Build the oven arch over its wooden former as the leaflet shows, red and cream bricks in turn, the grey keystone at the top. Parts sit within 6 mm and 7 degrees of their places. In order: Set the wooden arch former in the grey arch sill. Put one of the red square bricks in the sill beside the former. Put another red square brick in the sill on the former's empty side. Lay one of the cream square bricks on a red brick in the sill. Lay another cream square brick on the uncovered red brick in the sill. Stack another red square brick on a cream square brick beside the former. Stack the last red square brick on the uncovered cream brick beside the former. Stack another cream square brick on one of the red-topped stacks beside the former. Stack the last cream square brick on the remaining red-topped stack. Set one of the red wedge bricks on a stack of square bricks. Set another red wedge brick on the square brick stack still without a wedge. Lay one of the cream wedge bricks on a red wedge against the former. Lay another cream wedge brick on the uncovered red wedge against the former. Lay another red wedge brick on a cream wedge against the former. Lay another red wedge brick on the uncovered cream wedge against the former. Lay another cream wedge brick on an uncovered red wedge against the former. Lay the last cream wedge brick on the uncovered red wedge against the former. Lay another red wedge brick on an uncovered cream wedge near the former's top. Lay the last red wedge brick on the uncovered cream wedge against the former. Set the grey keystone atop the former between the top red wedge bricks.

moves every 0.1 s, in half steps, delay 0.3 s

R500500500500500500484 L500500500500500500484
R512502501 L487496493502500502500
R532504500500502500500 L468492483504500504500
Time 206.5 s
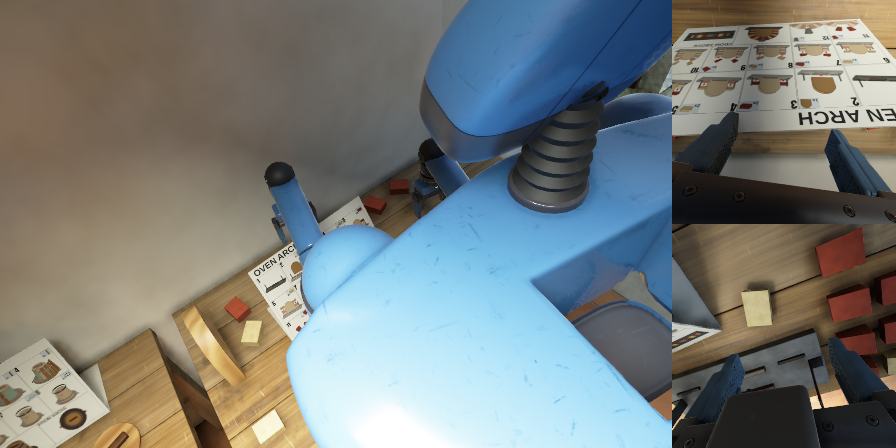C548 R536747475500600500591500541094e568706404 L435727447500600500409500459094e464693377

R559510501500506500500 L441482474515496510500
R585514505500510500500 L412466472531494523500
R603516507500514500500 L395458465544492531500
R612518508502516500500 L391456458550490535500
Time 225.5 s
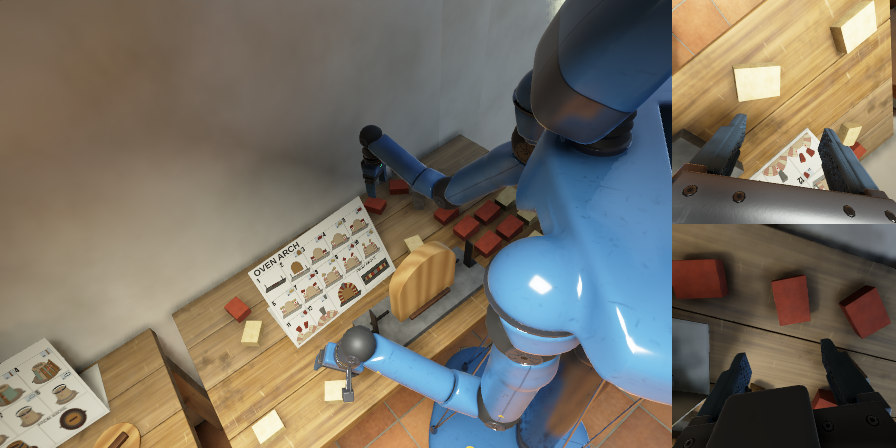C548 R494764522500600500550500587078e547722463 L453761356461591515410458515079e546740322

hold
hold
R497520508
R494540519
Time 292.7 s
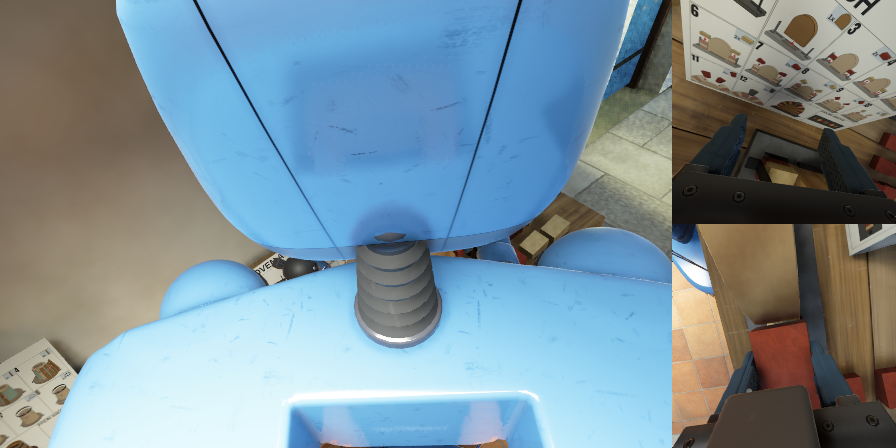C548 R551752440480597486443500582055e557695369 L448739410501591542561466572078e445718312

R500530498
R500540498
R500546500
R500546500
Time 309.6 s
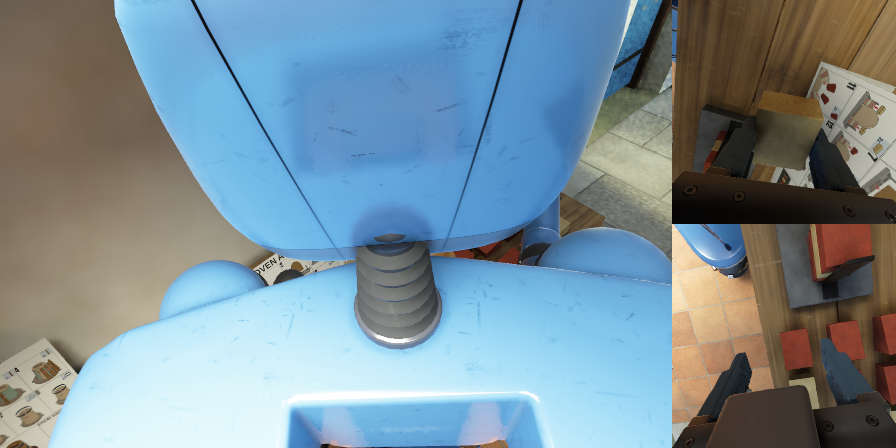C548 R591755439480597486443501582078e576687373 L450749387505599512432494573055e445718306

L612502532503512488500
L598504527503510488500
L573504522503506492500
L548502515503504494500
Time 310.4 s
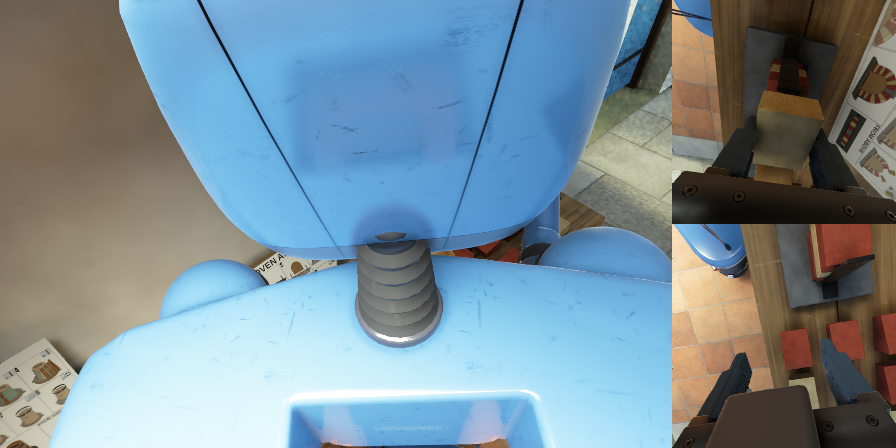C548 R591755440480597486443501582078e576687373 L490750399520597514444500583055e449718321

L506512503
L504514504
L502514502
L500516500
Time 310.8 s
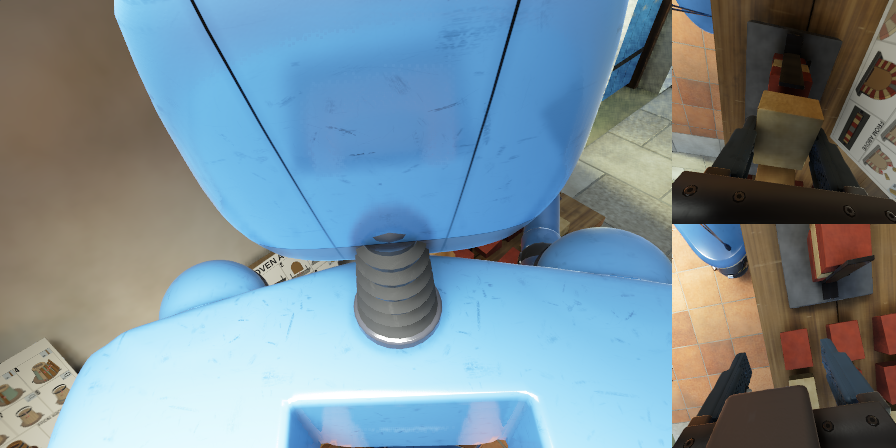C548 R591755439480597486443500582078e576687373 L491751400520597514444500583055e449717321

L502520500
L502526500
L500526500
L500522500
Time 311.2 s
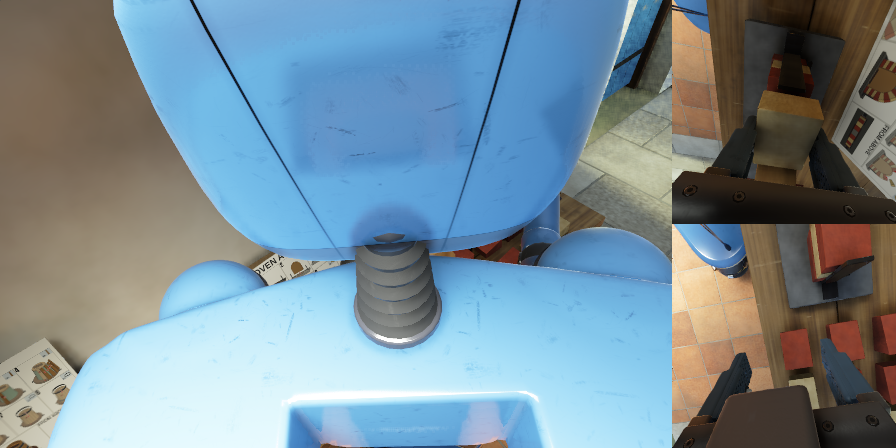C548 R590755439480597486443500582078e576687373 L491755400520597514444500583055e449718320

L500516498
L500510498
L500506500500500500523
L500502500
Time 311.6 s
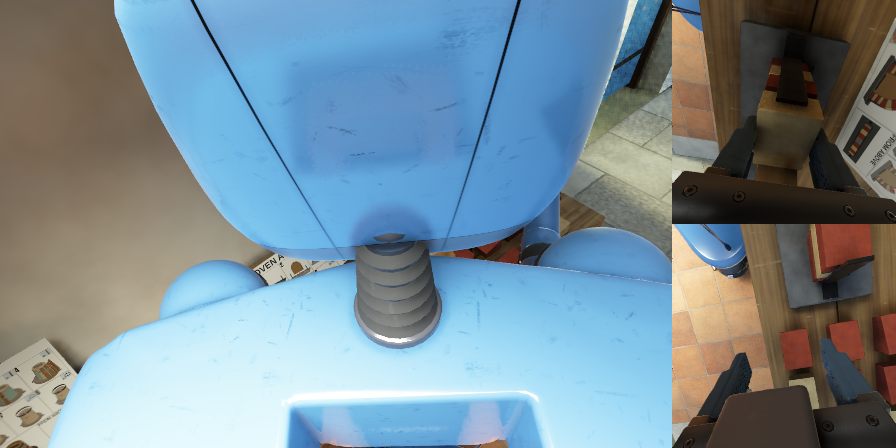C548 R591755439480597486443500582078e576687373 L491761400520597514444500583055e448718319

hold
hold
hold
hold
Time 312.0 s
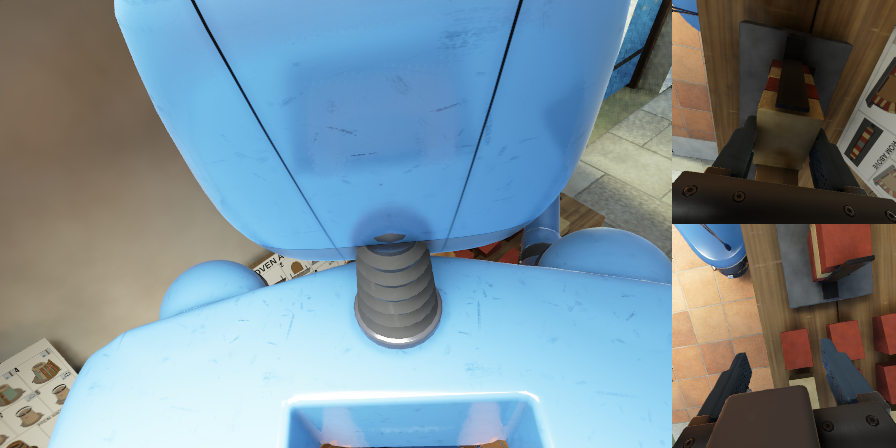C548 R591755439480597486443500582078e576687373 L491762400520597514444500583055e448718319

hold
hold
L500478500
L498460500
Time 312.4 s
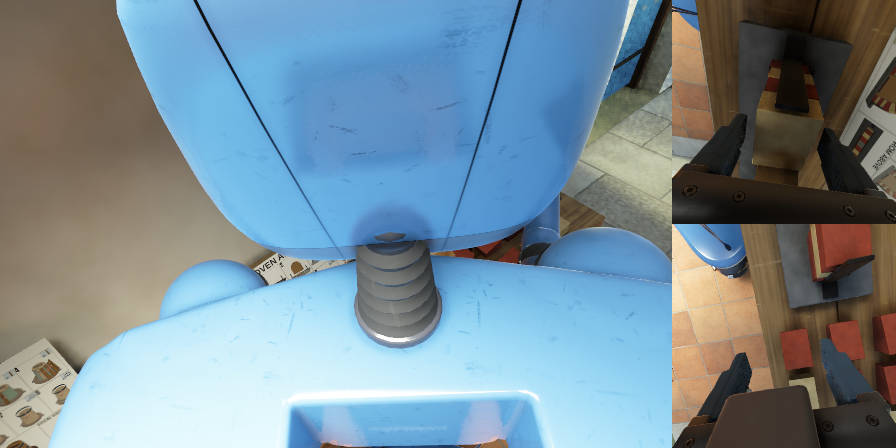C548 R591755439480597486443501582078e576687373 L491762400520597514444500583078e448718319

L486458498
L469466495498502500500
L439472491496504498500
L408478486496506498500
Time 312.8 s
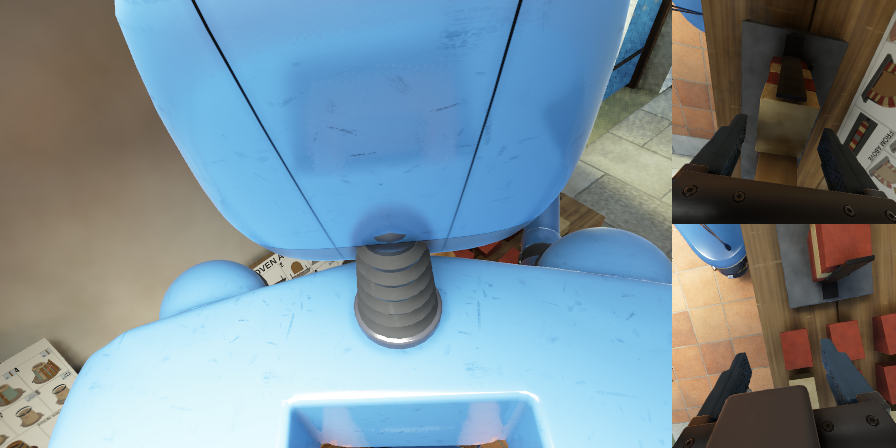C548 R591755439480597486443500582078e576687373 L490755400520597514444500583078e448718319

L389486480496510500500
L383494479496512502500
L381508479495514507500
L383522479495516509500
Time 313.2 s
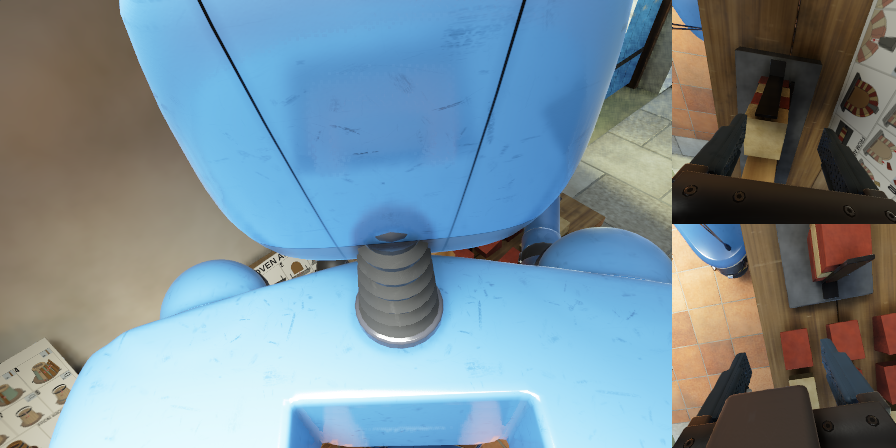C548 R591755439480597486443500582078e576687373 L471750397522597511448502585078e446718315

L385536479499516512500
L387542480502512516500
L396534484502508514500
L408522486503506510500
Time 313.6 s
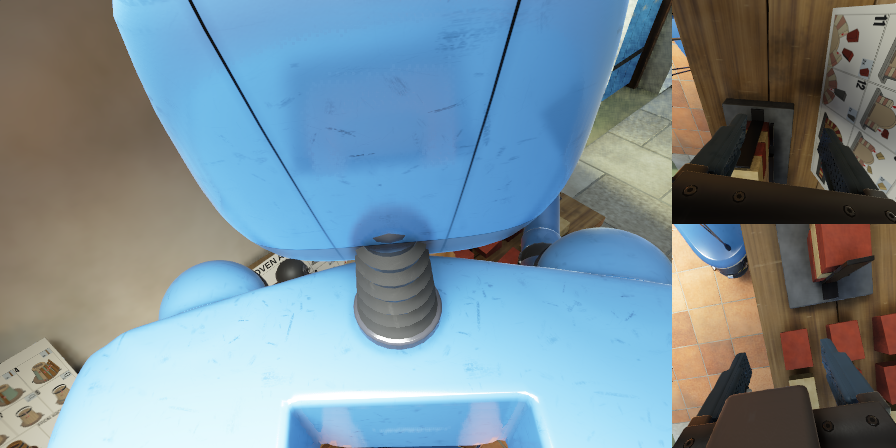C548 R591755439480597486443500582078e576687373 L446754392518598506458502591078e445718312

L430514490
L455508493501500506500
L477502496
L494500499
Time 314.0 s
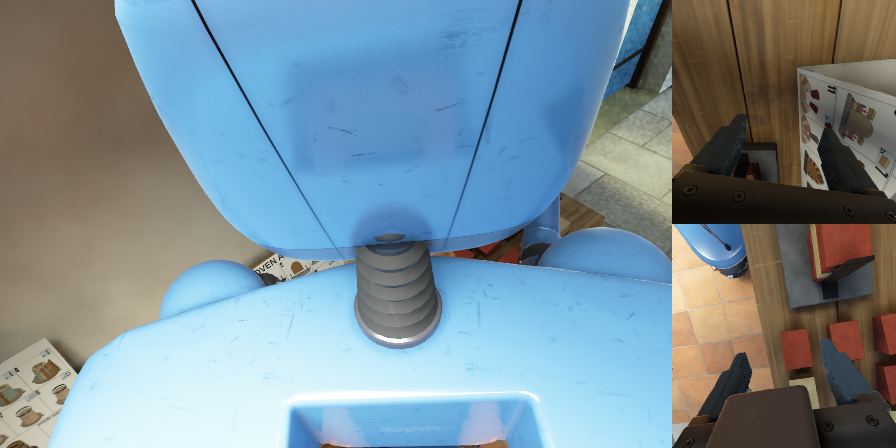C548 R591755439480597486443500582078e576687373 L426760389512599507462498593078e446718311

hold
hold
hold
hold
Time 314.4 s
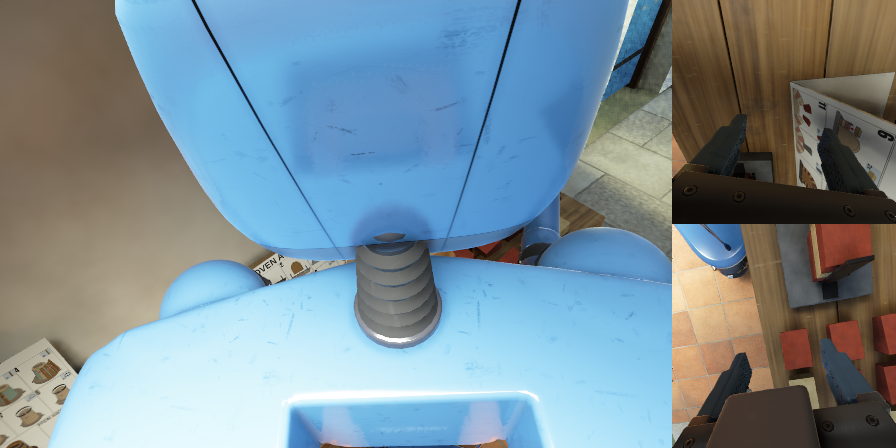C548 R591755439480597486443500582078e576687373 L424760388510599507462497592078e446718311

B501495504
B502486511
B503476518
B504467525
B506458532
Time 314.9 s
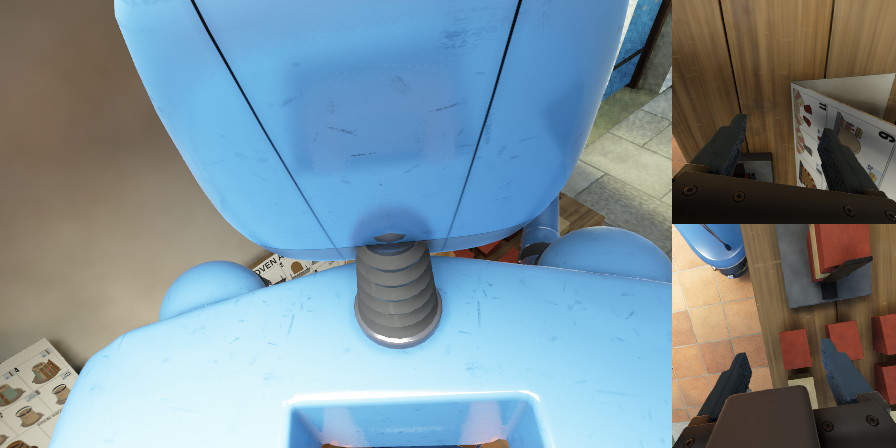C548 R590754441480597485442501582078e577687375 L424761387510599507461497592078e448718310

B507451537
B508447541
L500500502 B509444544
B510441546
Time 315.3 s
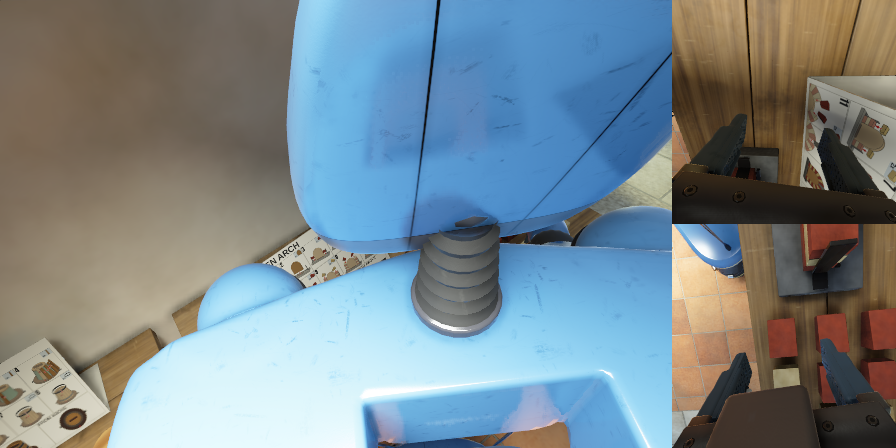C548 R594755451482597484435500576078e587687384 L434760382509599508452497588078e464718308

B510441547
B509443546
B508446543
B507450539
